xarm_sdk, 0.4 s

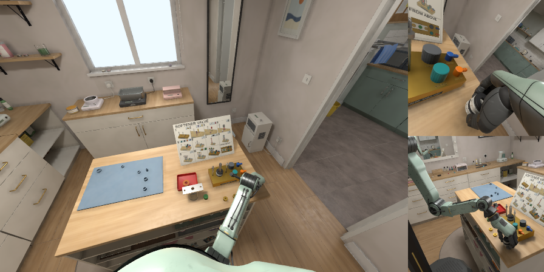R 300 -521 33, 0 0 -100, 20 -98 0, 36, tips 19 28 148, 27 84 150, 5 83 149, -16 78 145. Camera 67 -45 860, 63 -40 -67, -54 -84 -1
arm.set_servo_cartesian([299.5, -520.6, 33.4, 179.9, 0.0, 11.6])
arm.set_gripper_position(268)
arm.move_thumb(19.3, 28.2, 148.5)
arm.move_index(27.2, 84.1, 149.8)
arm.move_middle(4.9, 83.1, 149.3)
arm.move_ring(-16.2, 78.3, 145.3)

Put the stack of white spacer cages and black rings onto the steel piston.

arm.set_servo_cartesian([300.3, -519.6, 38.8, 180.0, 0.0, 12.4])
arm.set_gripper_position(159)
arm.move_thumb(20.8, 37.7, 147.3)
arm.move_index(27.2, 76.2, 148.8)
arm.move_middle(5.7, 80.4, 149.2)
arm.move_ring(-16.2, 78.2, 145.3)
